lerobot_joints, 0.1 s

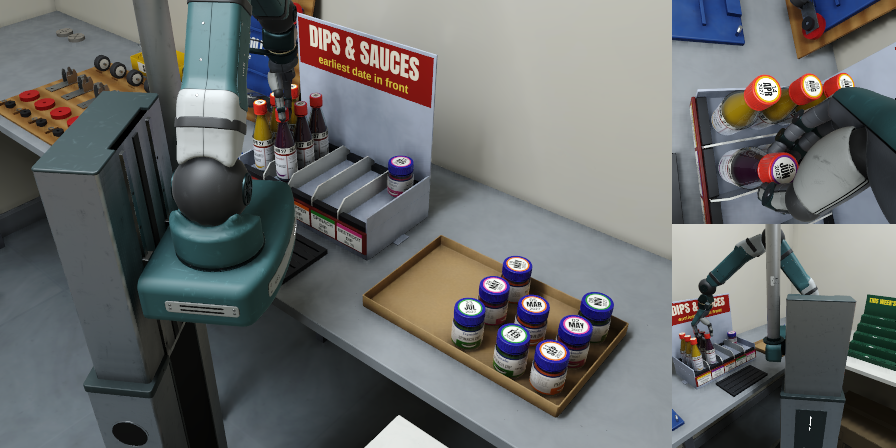R joints -90 27 102 35 -7, 47 517 239, 8 -36 -93, -10 93 -37, 22, tips 14 28 123, 24 66 125, 6 65 124. Torso joints 742. Base. Camera 390 -868 963, -14 80 -58, 99 15 -3
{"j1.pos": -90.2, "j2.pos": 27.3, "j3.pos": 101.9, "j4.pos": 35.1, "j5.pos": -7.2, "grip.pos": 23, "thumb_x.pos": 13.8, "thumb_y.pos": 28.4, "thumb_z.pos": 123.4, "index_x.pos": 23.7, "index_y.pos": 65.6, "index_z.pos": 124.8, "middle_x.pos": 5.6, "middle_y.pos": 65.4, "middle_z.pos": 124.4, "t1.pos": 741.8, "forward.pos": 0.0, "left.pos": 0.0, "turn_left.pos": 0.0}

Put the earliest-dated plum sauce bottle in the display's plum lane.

{"j1.pos": -90.2, "j2.pos": 27.6, "j3.pos": 102.3, "j4.pos": 34.3, "j5.pos": -7.2, "grip.pos": 7, "thumb_x.pos": 14.8, "thumb_y.pos": 38.7, "thumb_z.pos": 120.6, "index_x.pos": 22.2, "index_y.pos": 56.5, "index_z.pos": 122.1, "middle_x.pos": 5.7, "middle_y.pos": 60.9, "middle_z.pos": 122.5, "t1.pos": 741.9, "forward.pos": 0.0, "left.pos": 0.0, "turn_left.pos": 0.0}
